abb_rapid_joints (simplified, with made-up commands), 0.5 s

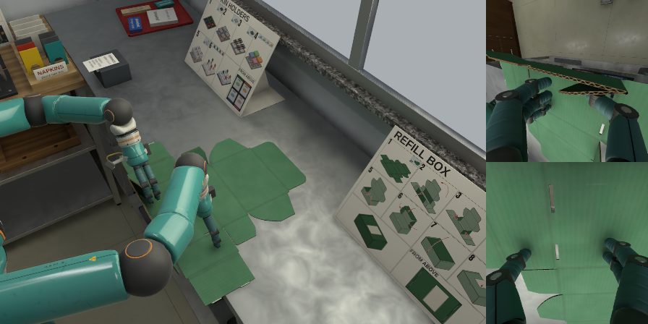R joints 111 48 -88 79 92 -74 -36, 601 -118 18, 7 1 -100, -1 100 1, 112, tips 0 -65 145, 12 64 147, -12 64 147. L joints 79 47 -41 99 86 -80 -33, 517 32 54, -1 -52 -85, 2 85 -52, 46, tips 0 32 145, 12 -31 146, -12 -31 146. Torso joints 387. Base. Camera 334 -738 948, 37 59 -72, 84 -54 0
T_ROB_R: MoveAbsJ [110.9,48.3,-87.9,78.9,92.5,-73.6,-35.6], v10, fine, tool0;
T_ROB_R: g_MoveTo 112.2;
T_ROB_R: Set_thumb [0.0,-64.9,145.2];
T_ROB_R: Set_index [11.5,64.4,146.6];
T_ROB_R: Set_middle [-11.5,64.3,146.5];
T_ROB_L: MoveAbsJ [78.6,46.8,-40.9,98.5,85.6,-79.6,-32.7], v10, fine, tool0;
T_ROB_L: g_MoveTo 45.7;
T_ROB_L: Set_thumb [0.0,32.0,145.4];
T_ROB_L: Set_index [11.5,-30.9,146.4];
T_ROB_L: Set_middle [-11.5,-30.7,146.4];
Set_torso [387.2];
Set_base [0.0,0.0,0.0];

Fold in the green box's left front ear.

T_ROB_R: MoveAbsJ [110.0,47.0,-89.0,78.2,91.2,-72.8,-35.1], v30, fine, tool0;
T_ROB_R: g_MoveTo 112.3;
T_ROB_R: Set_thumb [0.0,-62.1,146.0];
T_ROB_R: Set_index [11.5,68.3,147.1];
T_ROB_R: Set_middle [-11.5,64.4,146.5];
T_ROB_L: MoveAbsJ [77.0,53.9,-37.3,103.3,82.6,-78.0,-30.6], v150, fine, tool0;
T_ROB_L: g_MoveTo 54.2;
T_ROB_L: Set_thumb [0.0,35.9,146.3];
T_ROB_L: Set_index [11.5,-35.0,146.4];
T_ROB_L: Set_middle [-11.5,-34.8,146.4];
